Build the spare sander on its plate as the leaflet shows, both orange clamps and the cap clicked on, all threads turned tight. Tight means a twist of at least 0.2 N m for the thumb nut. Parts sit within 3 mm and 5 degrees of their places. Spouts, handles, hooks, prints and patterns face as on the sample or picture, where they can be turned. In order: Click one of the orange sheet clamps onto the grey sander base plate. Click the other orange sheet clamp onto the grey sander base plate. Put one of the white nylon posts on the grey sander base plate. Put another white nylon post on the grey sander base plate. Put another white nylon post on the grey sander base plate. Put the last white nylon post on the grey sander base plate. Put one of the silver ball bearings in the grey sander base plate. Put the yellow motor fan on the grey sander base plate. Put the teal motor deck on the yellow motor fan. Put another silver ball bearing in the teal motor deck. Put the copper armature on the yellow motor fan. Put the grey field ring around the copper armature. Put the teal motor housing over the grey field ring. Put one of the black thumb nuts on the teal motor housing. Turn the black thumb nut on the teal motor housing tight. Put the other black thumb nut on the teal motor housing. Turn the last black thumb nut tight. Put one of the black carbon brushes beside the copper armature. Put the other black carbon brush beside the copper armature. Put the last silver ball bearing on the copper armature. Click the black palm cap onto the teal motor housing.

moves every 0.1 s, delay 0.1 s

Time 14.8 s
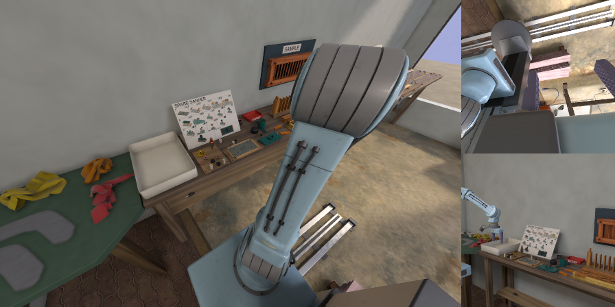C545 R572609356500600500585500552072e532522295

hold
B500498500
B500491500
B500482500
B500472500
B500464500
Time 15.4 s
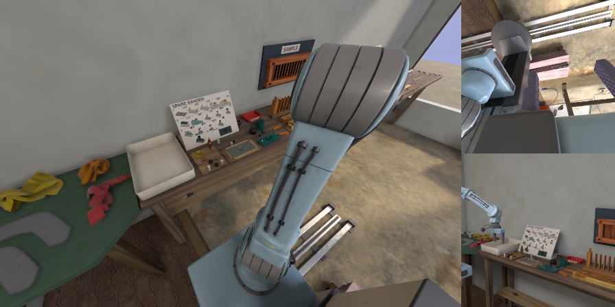C545 R572609356500600500585500552072e531522294

B500456500
B500450499
B500445499
B500439500
B500435500
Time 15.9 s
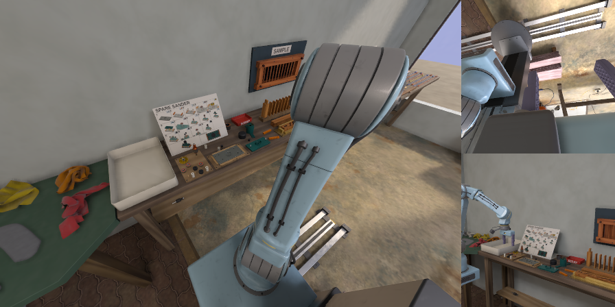C545 R572609356500600500585500552072e530522293

B500434500
B500432499
B500434499
B500435500
B501438500
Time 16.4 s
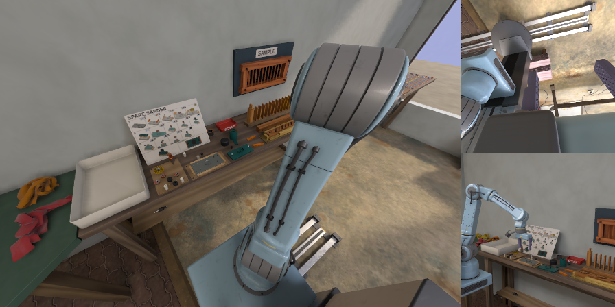C545 R572609356500600500585500552072e529522293

B501441500
B500446499
B500452500
B500459500
B500467500
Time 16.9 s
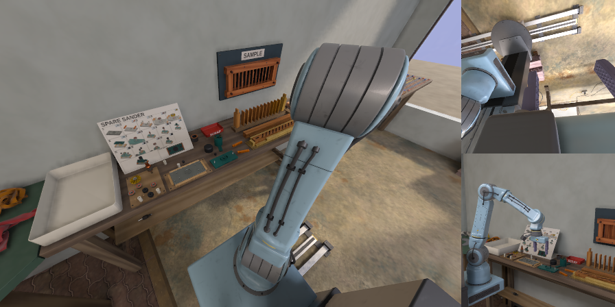C545 R572609356500600500585500552072e530522294

B500476499
B500485500
B500493500
hold
hold
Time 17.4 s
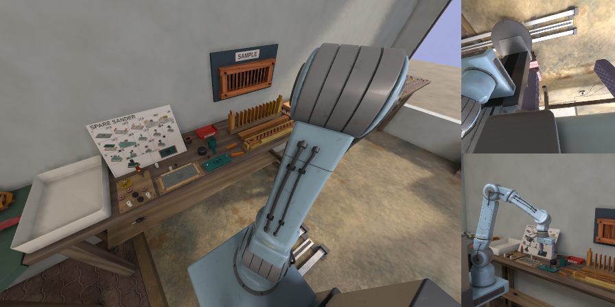C545 R572609356500600500585500552072e532522295

R495499505500497500500
R490500511500494500460
R481510519500489500460
R475521526500485500460
R470528531500483500463
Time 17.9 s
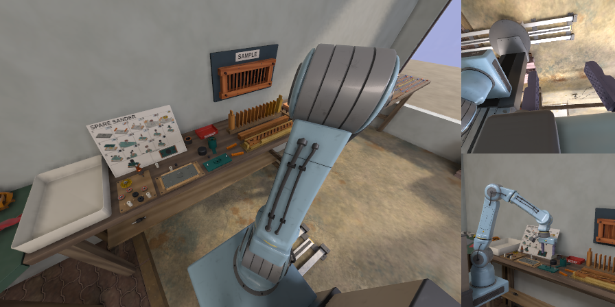C545 R566612362500600500578500562053e532523298

R470530531500483500500
R470529530500483500500
R470529532501482500500
R470529531501482500500
R470529531500483501500
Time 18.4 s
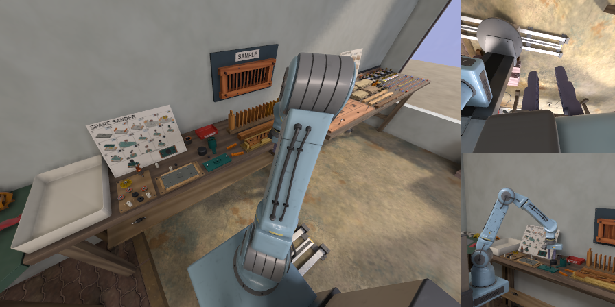C545 R550628379500600500554500584023e534528314

R470529532500482501500
R470529532501482500500
R471529530501483500500
R469530531501483500500
R471529531501482500500
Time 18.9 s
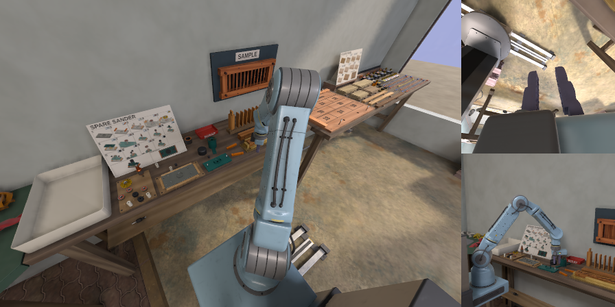C545 R534644397500600500523500597023e533538333

R470528531500482500500
R471528531500483500500
R470530532501483500500
R471529530501483500500
R473528528501484500500
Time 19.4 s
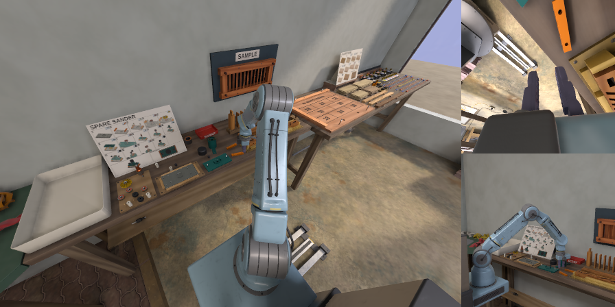C545 R518660414500600500490500599023e528554352

R481524519500489500500
R491519510500494500500
R497510504
hold
hold
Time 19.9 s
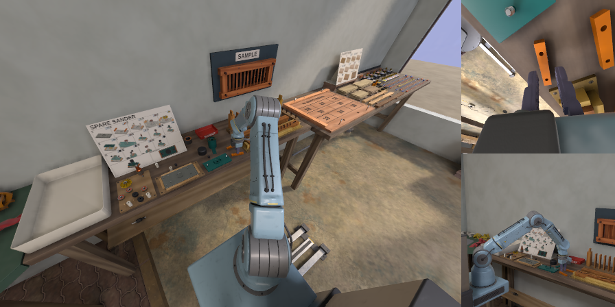C545 R511670421500600500475500597023e525566361

hold
hold
hold
R501500500
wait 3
R501507501
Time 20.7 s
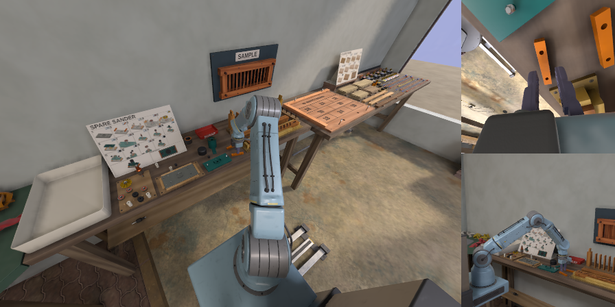C545 R511670421500600500475500597023e525566361

R502513501
R502516501
R501514501501500500477
R500509501
R499503502
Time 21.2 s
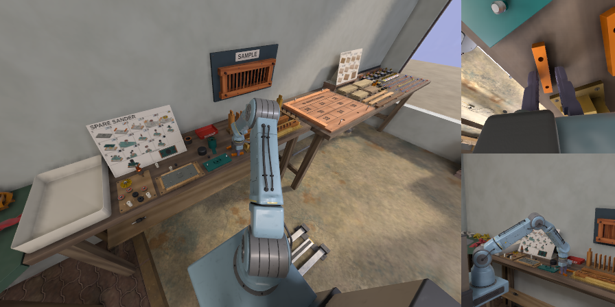C545 R512676422500600500475500597020e525569363

hold
hold
hold
R500491499
R497482498500501500500
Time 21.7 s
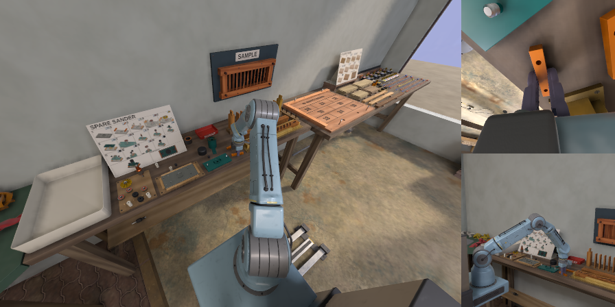C545 R512676422500600501475499597013e525570364

R487473494500507500500
R475470488499513500500
R464476482499519500500
R459487478499523500500
R454495477500525500500
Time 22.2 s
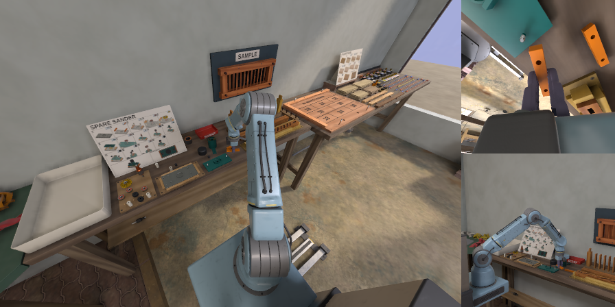C545 R502664418500600500493500600013e518560358

R455498478500524500500
R455500477500524500500
R455500477500524500500
R453500477500525500500
R454500477499525500500
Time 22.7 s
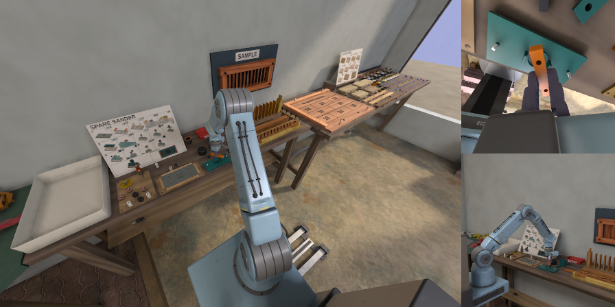C545 R477662405500600501538499592013e499555350

R454500477499525500500
R456500477500525500500
R457503479500523500500
R461507480500521500500
R474513487500515500500
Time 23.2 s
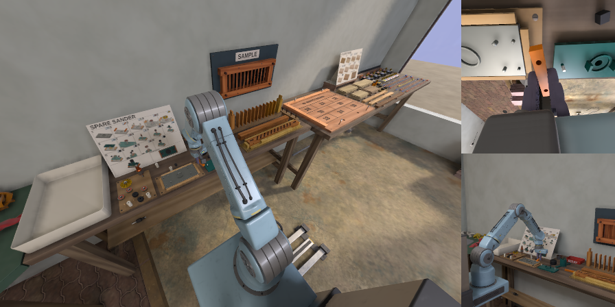C545 R453663393500600500576500565013e480555341

R488516494500507500500
R496511498
hold
hold
hold
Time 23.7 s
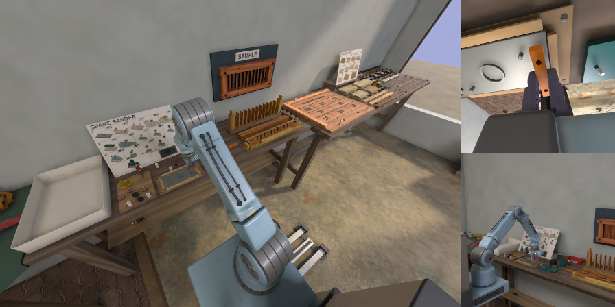C545 R445668390500600500584500554013e473559340

R500504501500501500500
R500508502500502499500
R500510502
R501508501
R501507500
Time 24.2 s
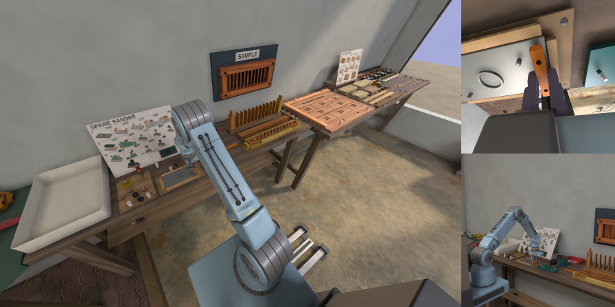C545 R445671390501600500585499553013e472561341

R500507500
R500510500
R500512500
R500512500
hold
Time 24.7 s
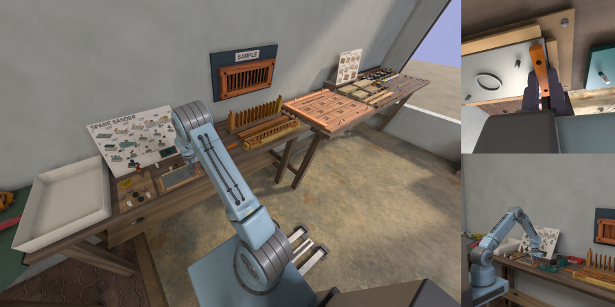C545 R445672391501600501585499552013e471562342

hold
R500509500
R500506500
R500503500
R500500500
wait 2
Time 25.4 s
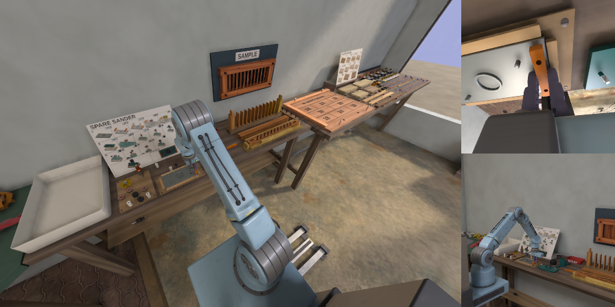C545 R445672390501600501585499552013e472561341

R500500500500500500510
R499500499
hold
hold
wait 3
R500491500
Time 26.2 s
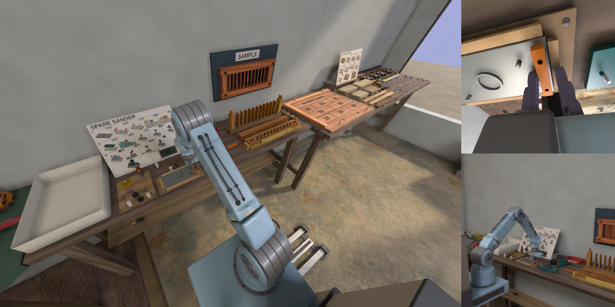C545 R445672390501600501585499552023e471561341

R502483503500502500500
R512479513500510500500
R524482524500519500500
R532490532500525500500
R535499535500527500500
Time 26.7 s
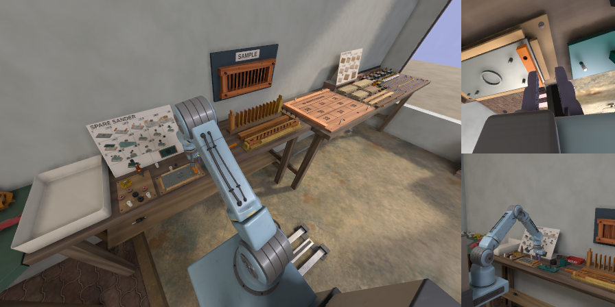C545 R450664395501600501592499539023e475558340

R536503537499528500500
R536503536500528501500
R536503536500528501500
R536503536500528500500
R537503537500528500500
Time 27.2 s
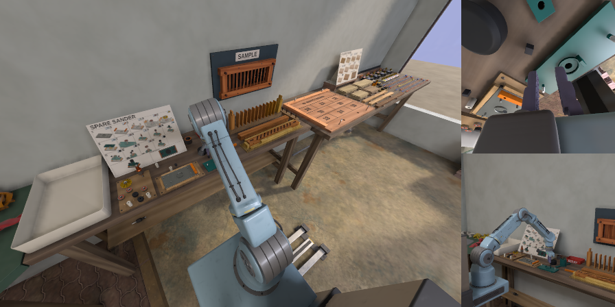C545 R470665414500600500599500488023e481565350

R536503536500528500500
R536503536500528500500
R536504536500528500500
R536505536500528500500
R533506533501525500500
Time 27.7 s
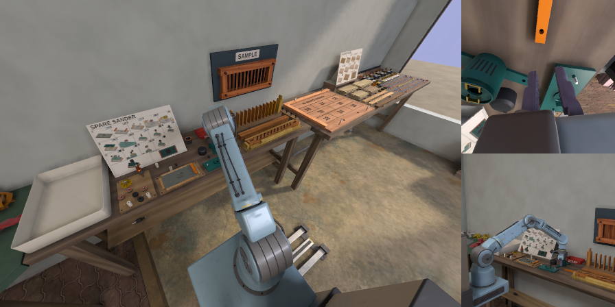C545 R490666434500600500579499439023e489577362

R523510523501518500500
R513513512500510500500
R505510505
hold
hold
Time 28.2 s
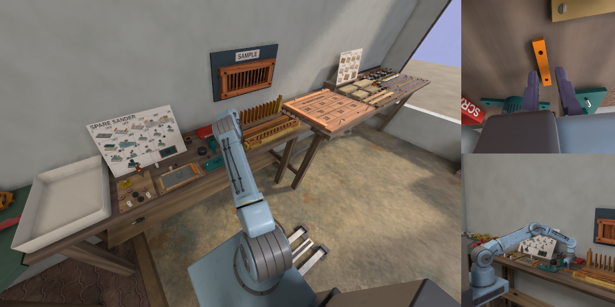C545 R501671444500600500558499419023e495590369

hold
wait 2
R500505500
R501510500500501500500
R501512500
R501511499500500500477
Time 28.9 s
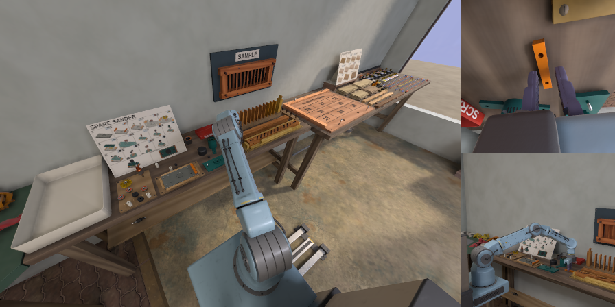C545 R501673445500600500558500419023e495591369

R501507499
R501502499
hold
R500500500
hold
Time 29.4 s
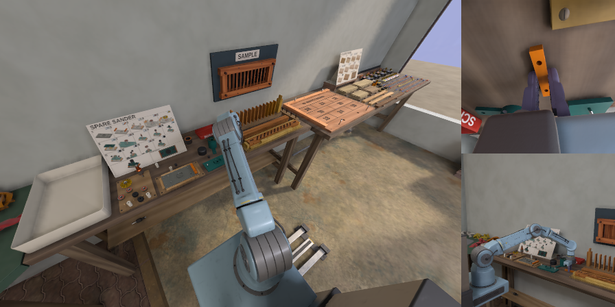C545 R501676444500600500558500419013e495592370

hold
R500491500
R497481497500499500500
R487472489501494500500
R477472481500489500500
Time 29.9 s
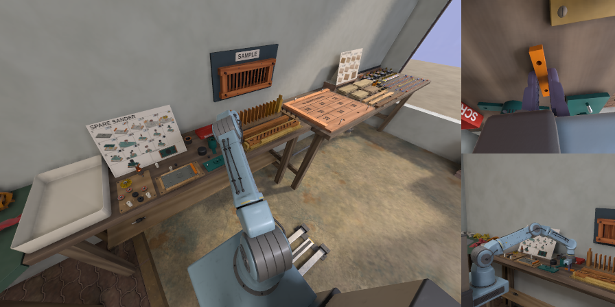C545 R501672444500600500559500419013e495589369

R469479474500485500500
R464489470500483500500
R462497468500482500500
R463500468499482500500
R463501468499482500500
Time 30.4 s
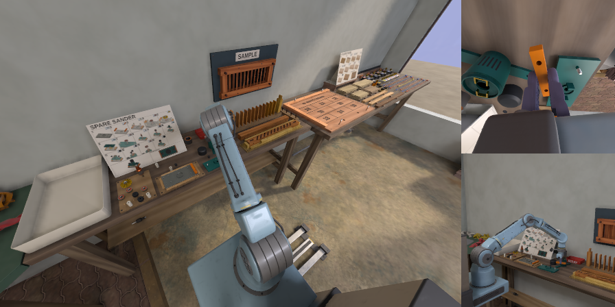C545 R484663430500600501579501438013e486573358

R463501469500483500500
R461502467500482500500
R462501468500482500500
R463501469500482500500
R464502468500482500500
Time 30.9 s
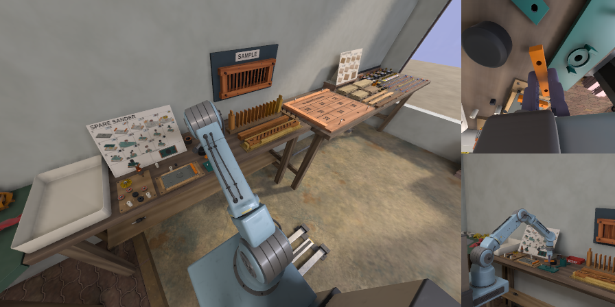C545 R464664413500600500595500468013e477565348

R462502467500482500500
R462501468500482500500
R463501469500482500500
R463501469500482500500
R463501469500482500500
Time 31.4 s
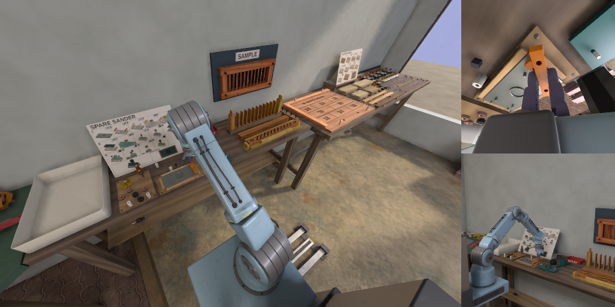C545 R443665396500600500600500502013e468561339

R463502468500482500500e482499482
R463502468500482500500
R463501468500482500500
R463501469500483500500
R466502470500484500500
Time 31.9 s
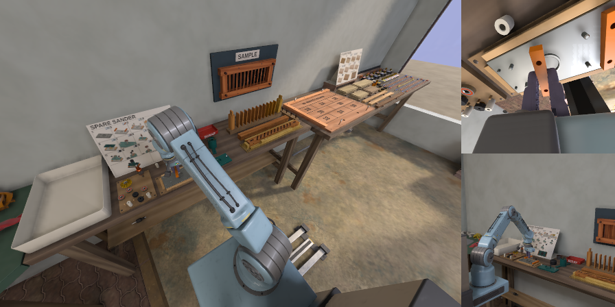C545 R423666379500600500593500535013e459561329

R474505477500487500500
R483507486500492501500
R492505494
R498502498500499500500
hold
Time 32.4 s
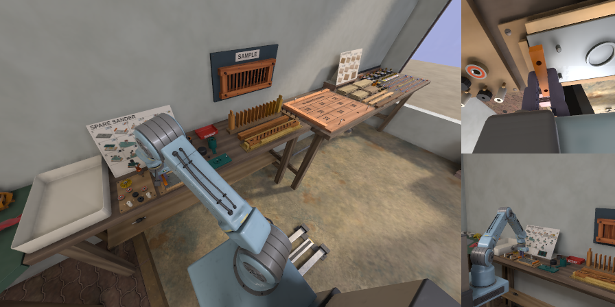C545 R411668369499600500585500553013e454563325

hold
R500505501499501499500
R499509501
R499510501
R500508500
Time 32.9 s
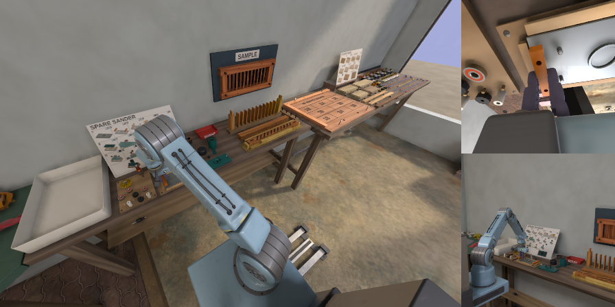C545 R411670369501600500585500553013e453565326

R501507500
R500508500
R500510500
R500513500
hold
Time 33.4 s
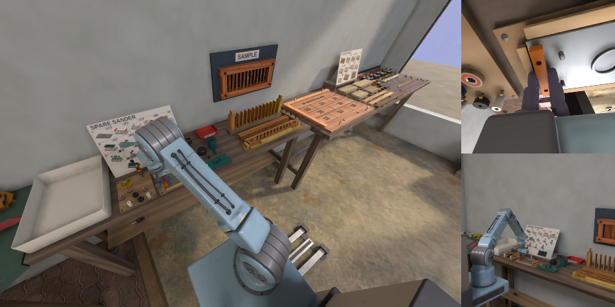C545 R410672369500600500585500553013e452566327

hold
R500509500
R500506500
R500503500
R500500500
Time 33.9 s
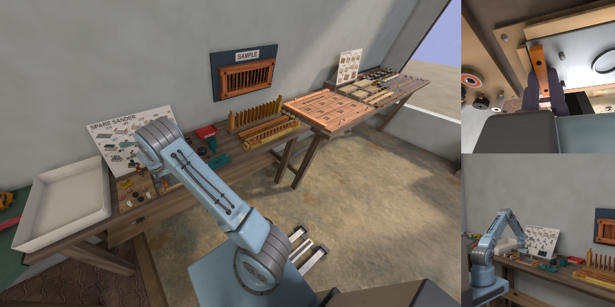C545 R410672369501600500585499553013e452566326

hold
hold
R499500500500500500510
R499500499
hold
hold
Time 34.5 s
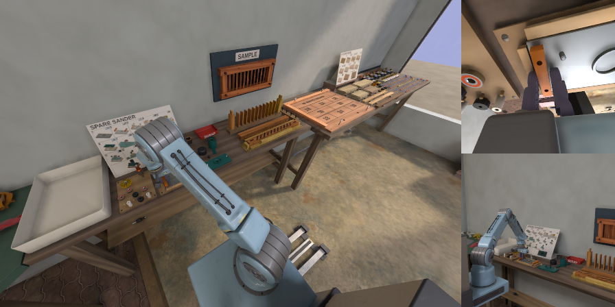C545 R410672369501600500585499552021e452566326

hold
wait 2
R499492501
R499484504500500500503
R500484519
R501488536
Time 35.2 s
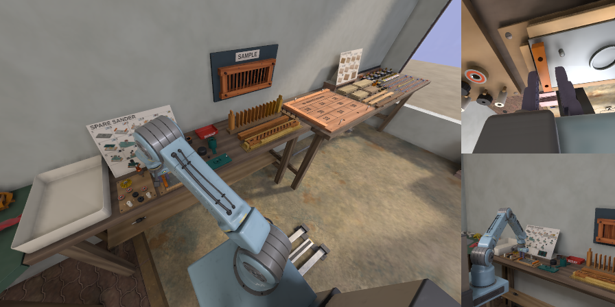C545 R410669369501600500585499553025e453565326

R502492547
R503496544500499501500
R502503532
R501508519
R500507508
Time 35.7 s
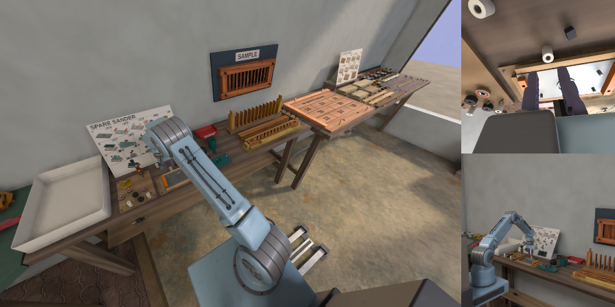C545 R411666389500600500585500553026e456572336

hold
hold
hold
hold
R500506499
R501511499
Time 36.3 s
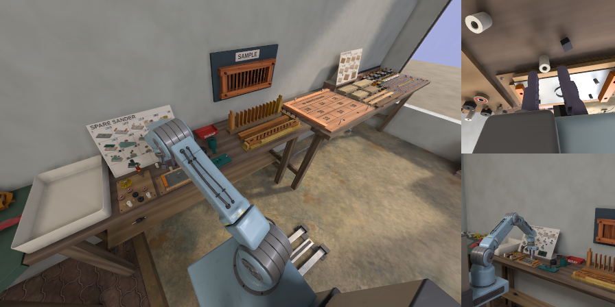C545 R411667392500600500585500553026e456574338

R501514500
R501512501500500500474
R501508500
R501503501
hold
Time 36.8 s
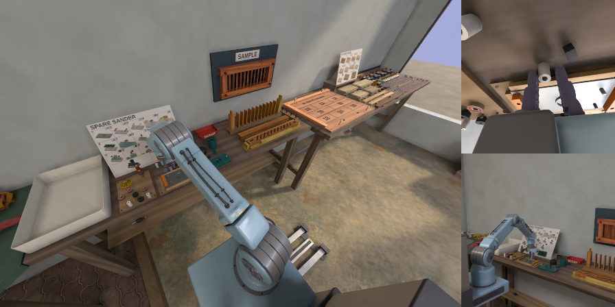C545 R412673391500600500585500553018e455577339

hold
hold
hold
hold
R500490500
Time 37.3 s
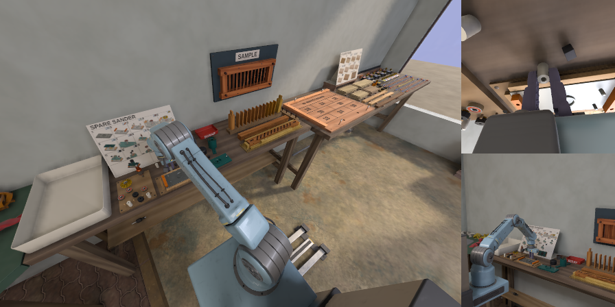C545 R412673392500600500585500553014e455577339

R504480500
R518475500
R535477501
R546485502
R548493502
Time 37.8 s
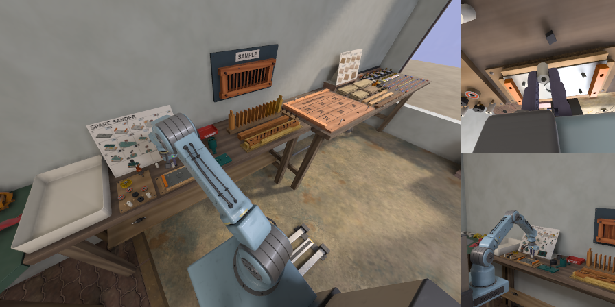C545 R419664392500600500585500553014e461568338

R537502501
R523506501
R510505501
hold
hold
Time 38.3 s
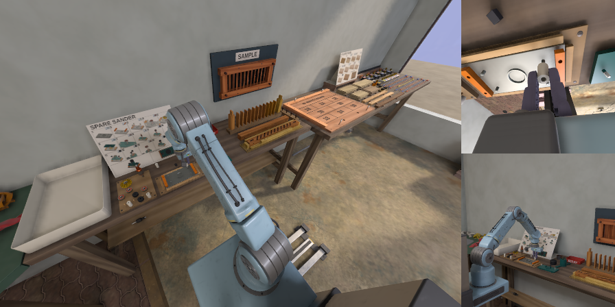C545 R436664392500600500585500553014e469561339

R500500500
R500501500
R501504499
R501508498
R501509498
R500508499
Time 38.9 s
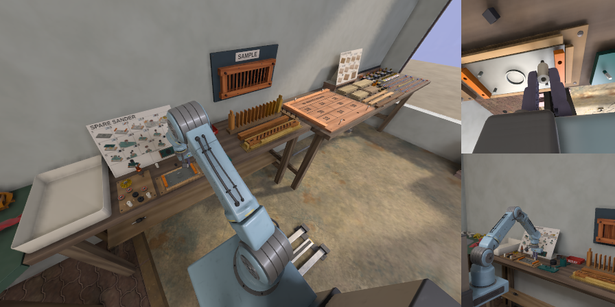C545 R437666392500600500585500553014e469562340

R500508500
R500508500
R500510500
R500511500
R500509500
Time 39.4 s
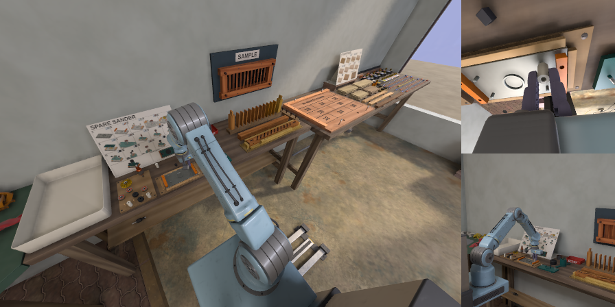C545 R436669392500600500585500553014e468563341

hold
R500505500
R500503500
hold
R500502500
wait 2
R499501500499500500511
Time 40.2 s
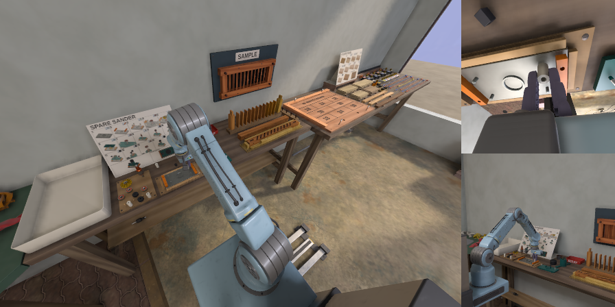C545 R436669392500600500585500553014e468563341

R499500499
hold
hold
hold
hold
hold
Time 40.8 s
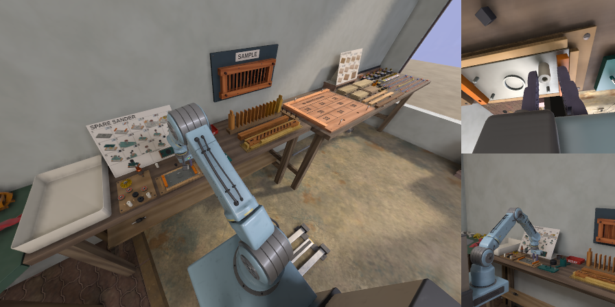C545 R436669391500600499585500553026e468564341

R498491500
R493482500
R476482502
R458489505
R448495507
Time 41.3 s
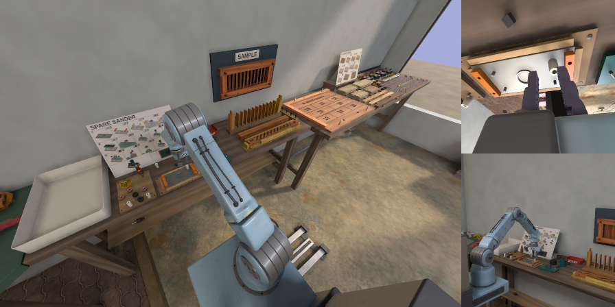C545 R429663392500600499585501553026e467563339

R446496507
R447497507
R450498507501500500500
R457501506
R464503505
